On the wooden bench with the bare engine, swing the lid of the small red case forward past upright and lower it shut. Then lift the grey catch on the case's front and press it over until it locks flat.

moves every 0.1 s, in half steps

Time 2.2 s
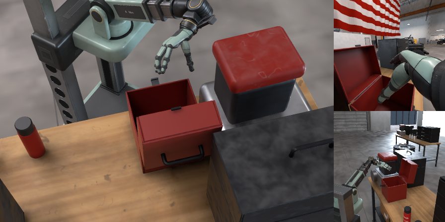C555 R499808505502568426415462463096t515488623i521606624m504606625r487607622e501797567

hold
Rt500499499i500502499
Rt500492497i500509496m500505498r500503499
Rt498485492i500513492m500514492r500510495
Rt499480487i500521486m500516488r500514491
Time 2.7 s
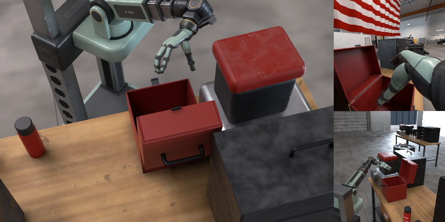C555 R499808505502568426415462463096t515480620i521612621m504612623r487611620e501797567

Rt499484487i500517486m500515488r500519485
Rm500512490
Rt501496495i500505495r500509493
R500500498r500504497
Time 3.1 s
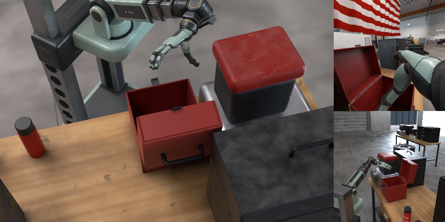C555 R499808505502568426415462463096t514464607i521629608m504629609r487629606e501797567

Rt501500500i500499500m500500501r501500500
R497486496502496502500t500504504i500495504m500496504r500496504
R495464495503490506500t500508507i500492507m500492507r500492507
R490436489508482511500t500510508i500490508r500493506
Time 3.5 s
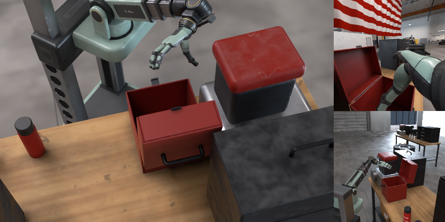C555 R499805504503569427417461460096t515469611i521624612m504625614r488625610e501795567

R487412482510474517500t500508506i500496503m500494504r500494504
R484398472513466520500t500500501i500496503m500495503r500495503
R485396464513462522500t500499499i500498502m500496503
R486404456513460524500t500499499
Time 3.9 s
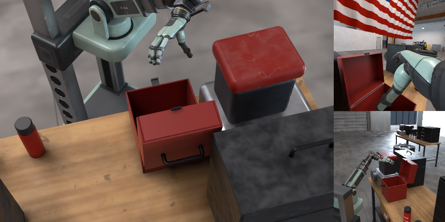C555 R497790500508574434430457443096t515473614i521618616m504619618r488619614e495782565

R489416449513458524500t500503501
R494430440513458524500i500497501m500499500
R495442432513458524500t500508504i500494503m500497501
R498454424513458524500t500501500i500499500m500499500
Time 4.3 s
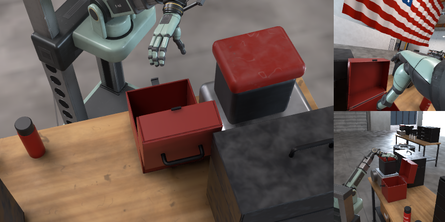C555 R496779491511581442451454426096t515478617i521614619m504616619r488619614e488770558

R501464417515460522500t500499500i500503499m500501500
R504474409515460522500i500504498
R507480400515460522500
R507488392517458524500
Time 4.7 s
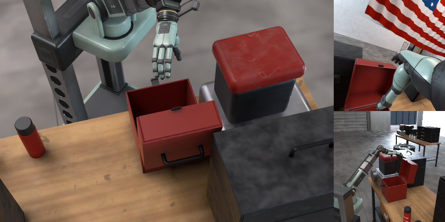C555 R496775478512587452475456414096t515476616i521618617m504618619r488619614e483761544

R508492384517458524500
R511498375517458522500
R512502367517458522500
R514502365517460520500
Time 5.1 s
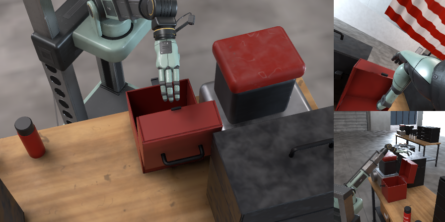C555 R498775459510592463501463407096t515476616i521618617m504618619r488619614e480754523

R512504365517462520500
R512504381514468516500
R509504404512476513500
R507502436507484509500
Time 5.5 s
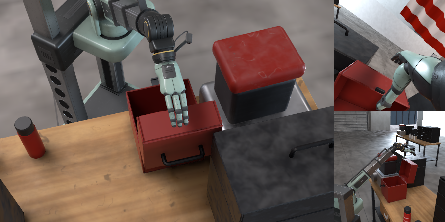C555 R500776441507596472521472406096t515476616i521618617m504618619r488619614e479749501

R503500465
hold
hold
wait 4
R504498499
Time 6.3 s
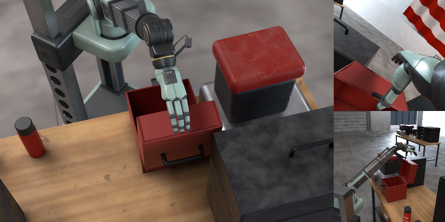C555 R500776438506596473523473407096t515476616i521618617m504618619r488619614e479748495

hold
hold
hold
R502502500
R500514502502500500500
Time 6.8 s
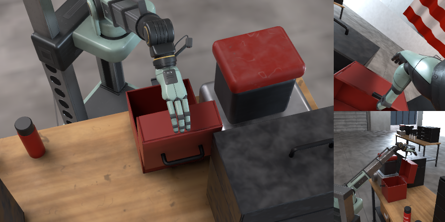C555 R500776438506596473523473407096t515476616i521618617m504618619r488619614e480748495

R501530506506500501500
R499552510511500505500
R498570512515500506500
R498582514517500508500
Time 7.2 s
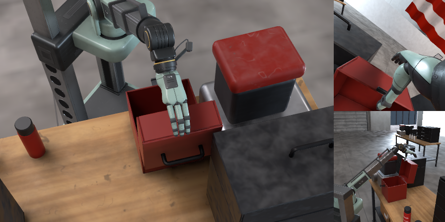C555 R500782439505597478524477406096t515476616i521618617m504618619r488619614e480753495

R498584516515500510500
R499568520512498511500
R499546524504498512500
R498520533493498511500
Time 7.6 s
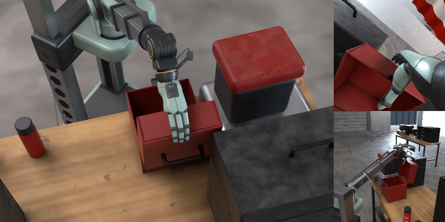C555 R499794442500599484525485404096t515476616i521618617m504618619r488619614e481760496

R496502541483500510500
R494492547477500511500
R495490553473500512500i500497502
R496490557472500516500
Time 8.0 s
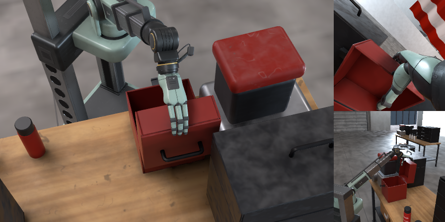C555 R498794449494596474526477406096t515476616i520621615m504618619r488619614e482764506

R496494559470502518500i501495503
R495496565469504522500
R493498568467506525500i502494503
R494500572466508529500i502493504
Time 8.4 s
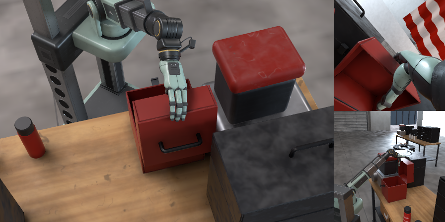C555 R496792457484589458527464411096t515476616i519621615m504618618r488619614e484769521

R495502569466510531500i503492504
R495506569466512531500
R495508567466514529500i504491504
R495512565466516529500i505491504
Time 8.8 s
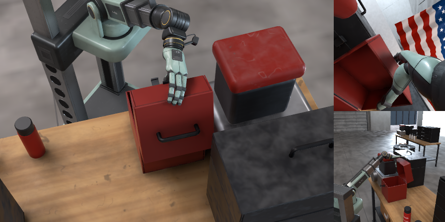C555 R494792468468576444528451418096t515476616i519619616m504618619r488619614e487778536

R495514565465516527500
R495516563465518527500
R492516562463518525500i501498501
R492518562463520523500i500501500
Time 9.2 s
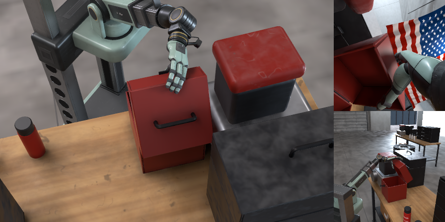C555 R492794478453559434528439426096t515476616i523612619m504618619r488619614e491790549

R494522559463520521500i500502500
R494524559462522519500i499503500
R492528562462522517500i499502499
R490534562461524513500i499502499
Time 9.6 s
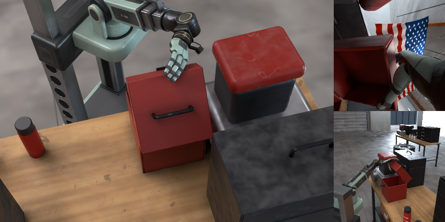C555 R490796487440539430527427437096t515476616i522615619m504618619r488619614e493803557

R488538562461524509500
R484542563460526503500i500502499
R482546563462528499500i500501499
R480554561462524491500t501500500i500501499
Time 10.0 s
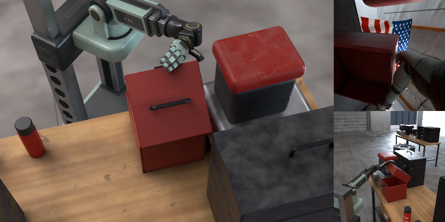C555 R487802498430522432521416451096t515476616i521617617m504618618r488619614e495818563

R478560562462520485500
R478566558463514481500
R479566551465510481500
R482564545467506482500
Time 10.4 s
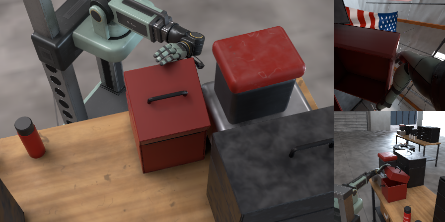C555 R483812507426515435510406468096t515476616i521618617m504618619r488619614e496830567

R485558538470504484500
R488552532474502487500
R491544525478502489500
R493538523483502492500
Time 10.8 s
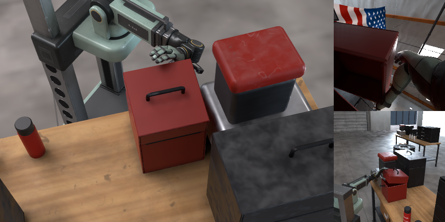C555 R481820513426510434502401483096t516476616i521618617m504618619r488619614e495840569

R495532521485502494500t499500499
R495526519487502496500
R494520517487500496500t498500500
R496518515490500497500t499500500
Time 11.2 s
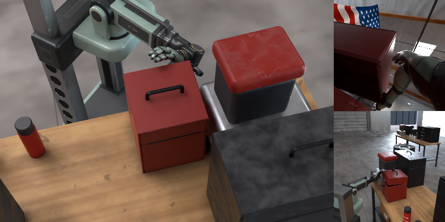C555 R480825516426506433499400491096t516476615i521618617m504618619r488619614e495845570

R496518515492500497500
R498518512494502497500t499501500
R498520512494502497500
R502518512t499496498
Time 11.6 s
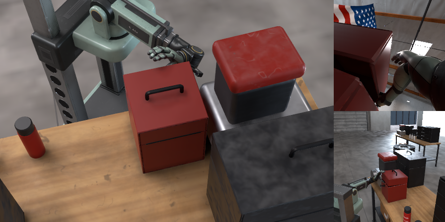C555 R479827519426504433497400496096t517482618i521618617m504618619r488619614e495848571

R504516516496500501500t498493497
R513516520498496500500t496489496
R524516527500492500500t494485494
R539520531502488500500
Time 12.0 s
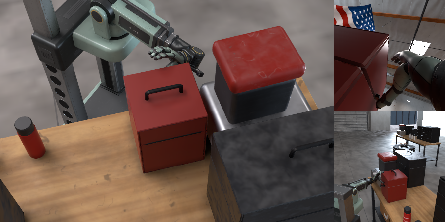C555 R481830522427503432497400498096t515475616i521618617m504618618r488619614e496851573

R545520530502486500500t500498499
R540526525502486500500t501503501
R526528517t501504502
R513522508t501502501
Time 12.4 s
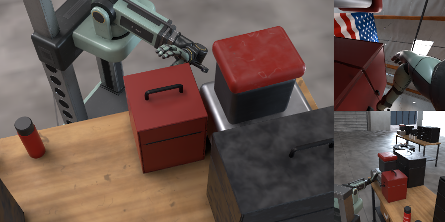C555 R487834526432504427497400498096t515475616i521618617m504618618r488619614e499853578

R506512503500498500500
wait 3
R500500498
hold
hold
R499500496
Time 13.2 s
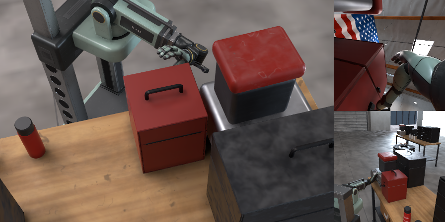C555 R488835527433504426497400498096t515476616i521618617m504618618r488619614e499855579

hold
hold
R500500498
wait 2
R498514500t500503502i500497502m500497502r500497502
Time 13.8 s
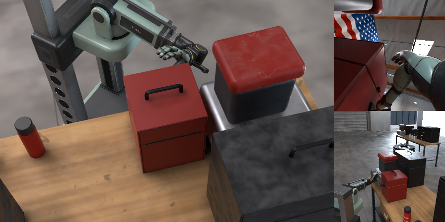C555 R488835527433504426497400498096t515476616i521618617m504618618r488619614e499855579

R496528501500502500500t500508504i500496502m500497501
R492542499500504500500t500501501i500499501m500499501r500500501
R486546498500506500500t500503501i500499500m500499500r500499501
R475542493500508500500t500512504i499492503m500495502
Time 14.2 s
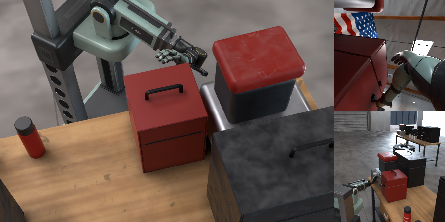C555 R486841527432503427497400498096t515480618i521615618m504616620r488617616e498859578

R466530490502512500500t500498499i500499501m500499501
R464510489502512500500t500501500i500500501m500499500
R466492488502512500500t500493497i500504499m500503499
R475476491500510500500
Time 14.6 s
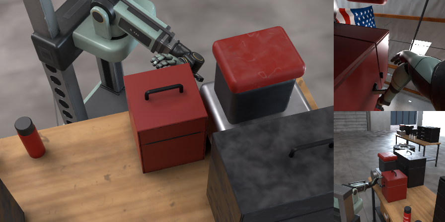C555 R481844526427503431497400498096t515482619i521614620m504614620r488616616e496861576

R483466492
R491460493
R497460492
R501460492
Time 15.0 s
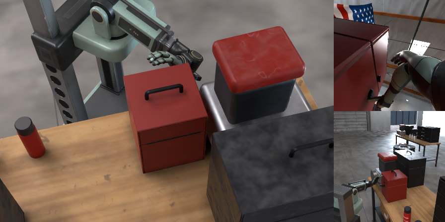C555 R479839525425504434497400498096t514478618i521615619m504615620r488616616e495857575

R503462490
R502468488
R504474485
R502484488t502501501
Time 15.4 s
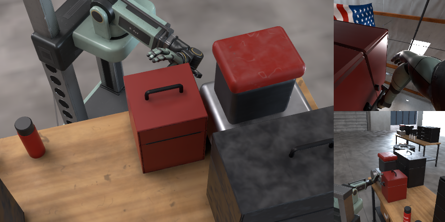C555 R479833523425504434497400498096t514479617i521615619m504615620r488616616e495853574

hold
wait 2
Rt502501500
Rt503501500
R508500503502498500500t506497498i500504497m500503497r500504498
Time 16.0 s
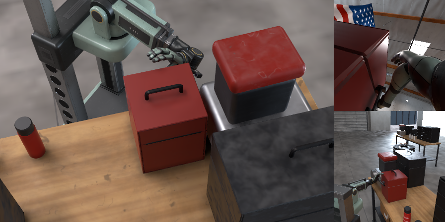C555 R479832522425503434497400498096t514479618i521615619m504616620r488616616e495852573

R520498511502494498500t505496498m500503498
R540496525505490493500t503496498i500503498r500503498
R559490536511484488500t499494497i500504497m500505497r500504496
R578476542516484484500t497497498m500503498r500503497
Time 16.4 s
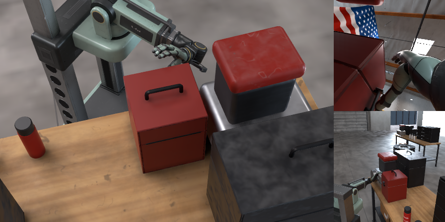C555 R485832526430509429494400494096t517472615i521620616m504621617r488621613e498851577

R590456540523484479500t498495496i500506495m500506495r500506495
R591440534529488474500t499499498i500502498m500502498r500502499
R584428527532488471500t499496496i500504496m500504496r500504497
R570424523534490469500t500495495i500506495m500506495r500506495
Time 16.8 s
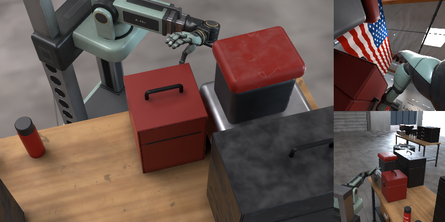C555 R500823532437530428481405477096t515468611i521624611m504625612r488626609e509837585

R551424517534490469500t500494495i500506495m500506495r500506494
R536430513536490469500i500504497
R524434511536490471500
R515438508536490471500t500500499
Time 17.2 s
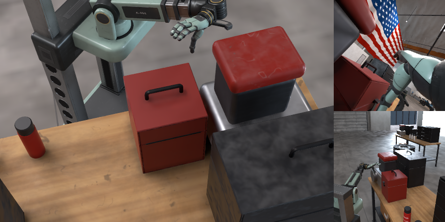C555 R506813535448554434467416457096t515463607i521630607m504630608r488631604e515817589

R509442507536492471500
R505446505537494473500
R503452506535494475500
R503460504529494478500
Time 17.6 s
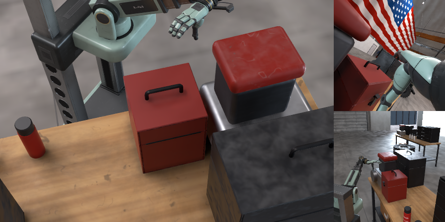C555 R507806537460573445458432440096t515464606i521630607m504630608r487631604e514799590

R500468502524496483500
R500478500516498488500
R500486500
hold
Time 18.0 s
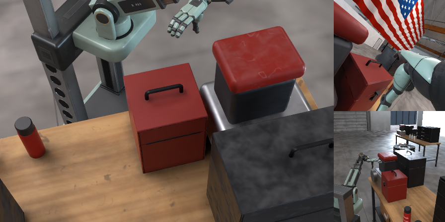C555 R507803537466581452454441433096t515464606i521630607m504630608r487631604e513790589

hold
hold
hold
hold
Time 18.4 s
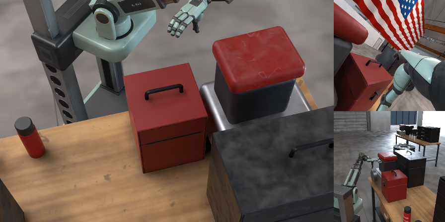C555 R507802537466581452454441434096t515464606i521630607m504630608r487631604e513789589

hold
hold
hold
hold
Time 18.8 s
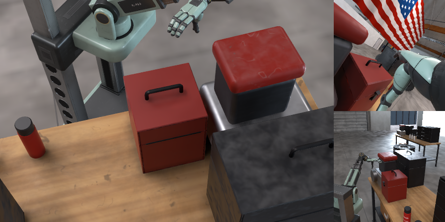C555 R507802537466581452454441434096t515464606i521630607m504630608r487631604e513790589

done
